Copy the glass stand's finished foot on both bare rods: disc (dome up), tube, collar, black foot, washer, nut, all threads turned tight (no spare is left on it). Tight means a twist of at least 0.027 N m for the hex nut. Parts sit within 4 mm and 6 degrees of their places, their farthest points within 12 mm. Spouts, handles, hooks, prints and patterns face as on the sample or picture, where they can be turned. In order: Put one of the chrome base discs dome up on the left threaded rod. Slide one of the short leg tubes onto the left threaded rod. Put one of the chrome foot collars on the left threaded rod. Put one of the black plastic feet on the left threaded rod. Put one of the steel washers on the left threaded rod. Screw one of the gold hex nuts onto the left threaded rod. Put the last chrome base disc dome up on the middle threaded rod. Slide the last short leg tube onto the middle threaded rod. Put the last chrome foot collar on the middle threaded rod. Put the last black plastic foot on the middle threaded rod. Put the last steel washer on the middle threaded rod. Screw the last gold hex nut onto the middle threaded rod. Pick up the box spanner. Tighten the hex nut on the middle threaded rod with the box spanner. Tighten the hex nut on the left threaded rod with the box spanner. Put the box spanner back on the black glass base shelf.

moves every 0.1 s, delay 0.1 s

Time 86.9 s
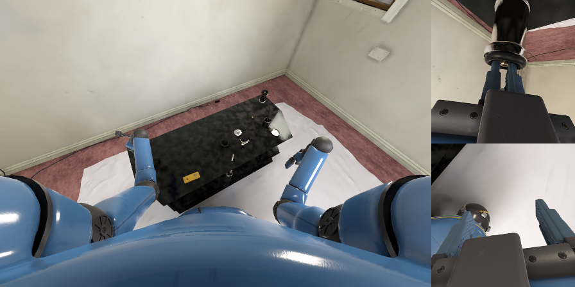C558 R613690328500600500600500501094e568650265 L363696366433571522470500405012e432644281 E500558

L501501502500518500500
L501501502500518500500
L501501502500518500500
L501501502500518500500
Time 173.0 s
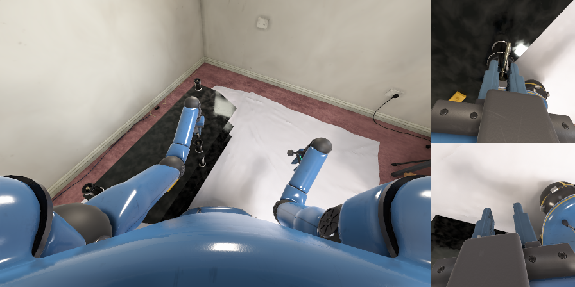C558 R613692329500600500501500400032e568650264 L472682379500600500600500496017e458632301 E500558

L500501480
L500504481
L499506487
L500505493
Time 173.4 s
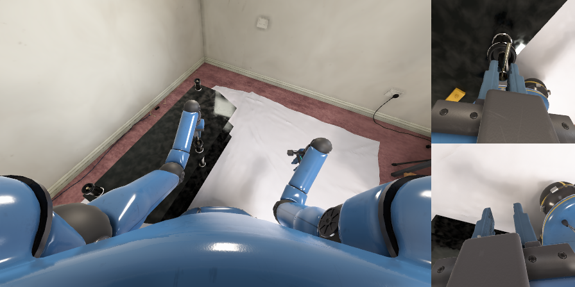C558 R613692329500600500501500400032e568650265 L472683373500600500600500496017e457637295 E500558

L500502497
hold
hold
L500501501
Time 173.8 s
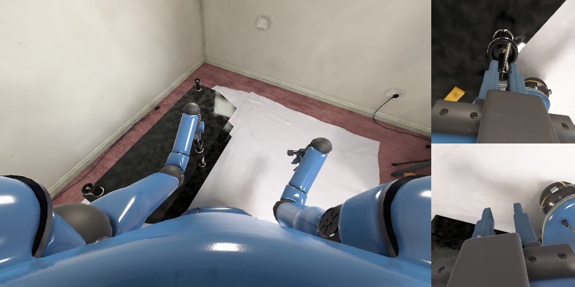C558 R613692329500600500501500400032e568650265 L472684371500600500600500496017e457638294 E500559

L500502501
L500502500
L500503500501500500500
hold
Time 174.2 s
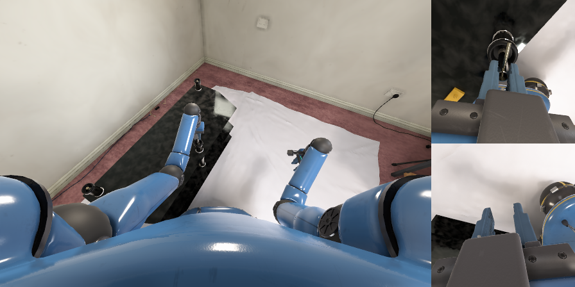C558 R613692329500600500501500400032e568650264 L472685372500600500600500496017e457638294 E500559

hold
hold
L500503500
L500506500
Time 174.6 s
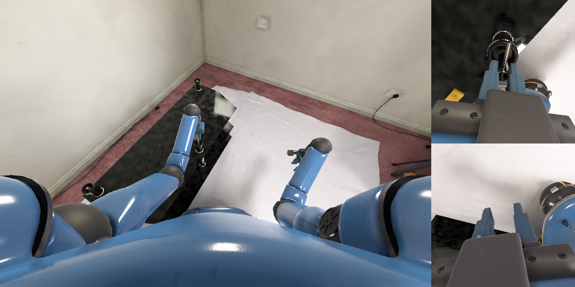C558 R613692329500600500501500400032e568650264 L472686372500600501600500496017e457638294 E500559

L500507500
L500506500
hold
hold
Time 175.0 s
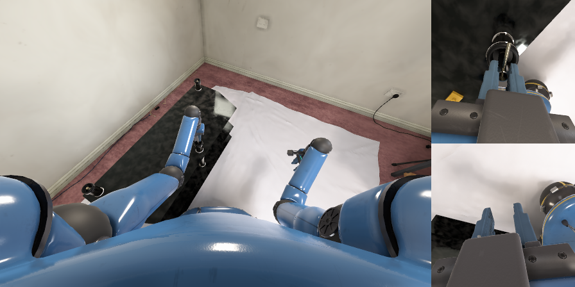C558 R613692329500600500501500400032e568650264 L472689372500600501600500496017e457638293 E500558

L500500500
hold
L500500500500500500540
L500499500500500500540
L500499500500500500540
L500500500500500500540
L500500499500500500540
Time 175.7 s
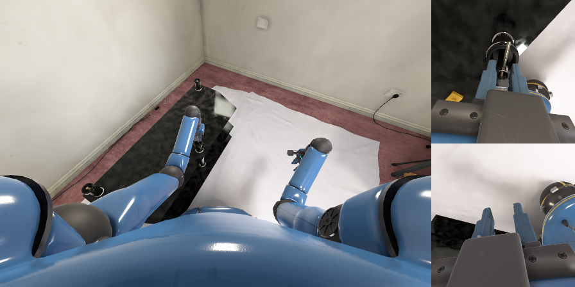C558 R613692329500600500501500400032e568650265 L472689372500600500600500496036e457638294 E500558

L500500499500500500540
L500500500500500500540
L500500500500500500537
hold
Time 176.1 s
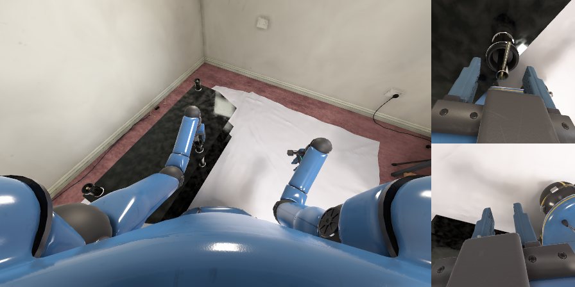C558 R613692329500600500501500400032e568650264 L472689372500600500600500496081e457638293 E500558

hold
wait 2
L501500500
L509501499
L517501501500499500500
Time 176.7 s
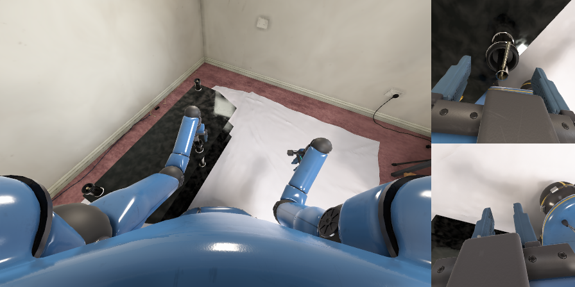C558 R613692329500600500501500400032e568650265 L472689372500600500600500496094e457638293 E500558

L517501511500498500500
L513500520500496500500
L516499520500495500500
L521499515500495500500
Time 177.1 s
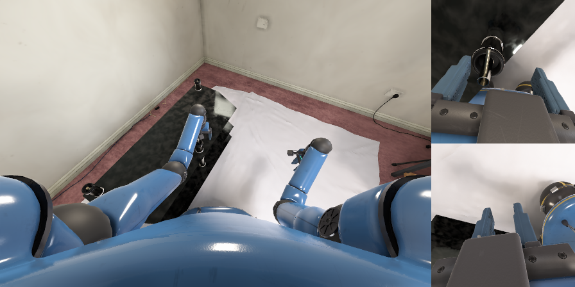C558 R613692329500600500501500400032e568650265 L479689376500600500600500500094e460634299 E500558

L523499506500495500500
L523499497501495500500
L520500489501495500500
L515500483500495499500
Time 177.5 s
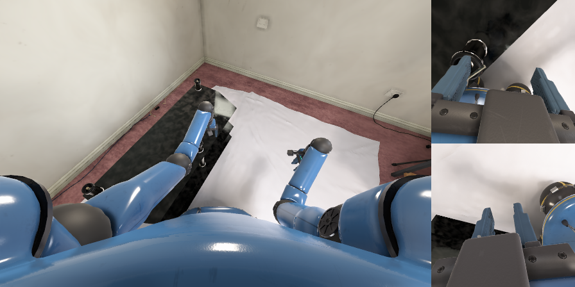C558 R613692329500600500501500400032e568650264 L490689379499600501600501508094e466630302 E500558

L507500479500494499500
L499500478500495500500
L490500480500495500500
L483500485500495500500
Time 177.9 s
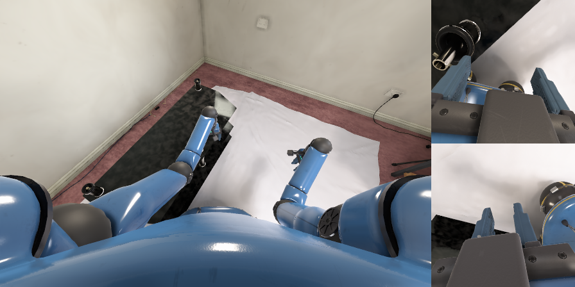C558 R613692329500600500501500400032e568650264 L492689371500600501599500516094e465635295 E500559

L477500492499495500500
L475500500499495500500
L476500509500495500500
L479499516500495500500
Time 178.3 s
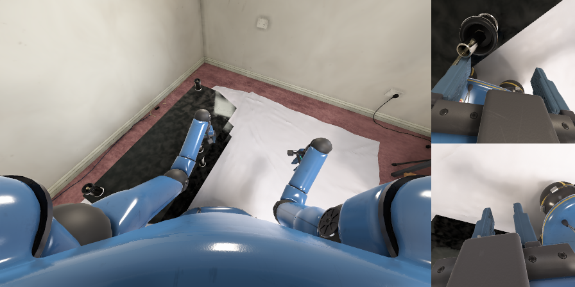C558 R613692329499600500501500400032e568650265 L483689367500600500597500523094e461639291 E500558

L486499522500494500500
L493500526500494500500
L503499526500495500500
L510499524500495501500
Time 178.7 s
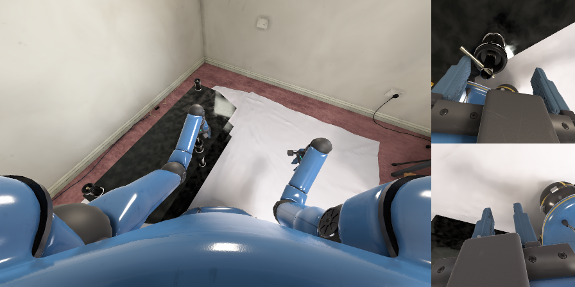C558 R613692329500600500501500400032e568650265 L476690376500600500595500532094e459634298 E500558

L517499518501495501500
L522499511501495500500
L523499502500495499500
L522499495500495500500
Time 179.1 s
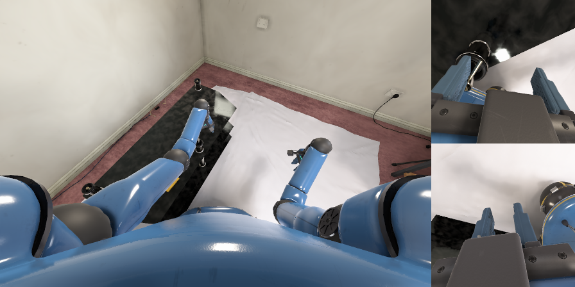C558 R613692329500600500501500400032e568650264 L483689384500600500592500539094e463626307 E500559

L518500487500495500500
L512500481501495500500
L503500477500495500500
L494500478500495500500
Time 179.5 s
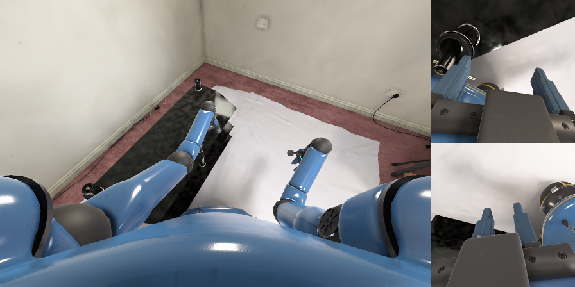C558 R613692328500600500501500400032e568650264 L491689379500600501589500546094e466629303 E500558

L486500482500495500500
L480500486500495500500
L476500494500495500500
L474500503499495500500
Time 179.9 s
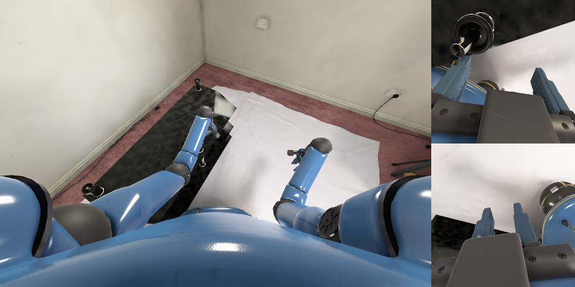C558 R613692329499600500501500400032e568650265 L486689371500600501585500553094e463636295 E500558

L476500512499495500500
L481500518500495500500
L488500523500495500500
L495499526500495500500
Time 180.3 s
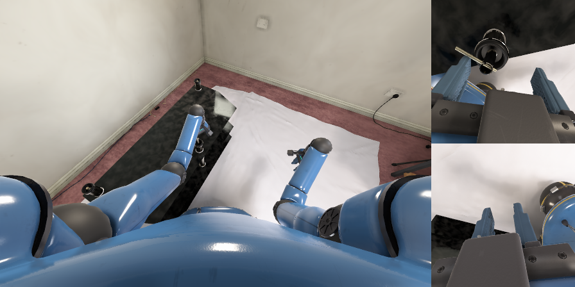C558 R613692329500600500501500400032e568650264 L476689376500600500580500560094e459635297 E500558

L505499525501495500500
L513499522501494500500
L519499515500495500500
L522499508500495500500
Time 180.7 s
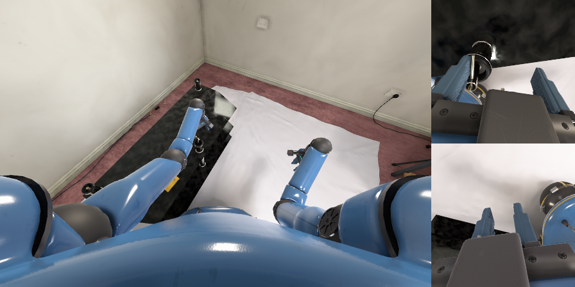C558 R613692329500600500501500400032e568650264 L477690386500600500575500566094e461626308 E500559

L522499499501495500500
L520499491501495500500
L514500484500495500500
L509500481500495500500
